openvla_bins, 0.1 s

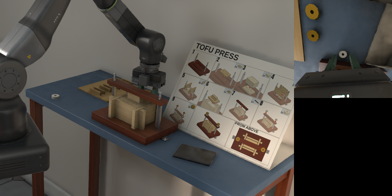R 0 16 1676, -7 92 39, 88 24 -40, 41. Camera 698, 7 -92 -39

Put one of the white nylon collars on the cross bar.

128 129 128 128 128 128 95
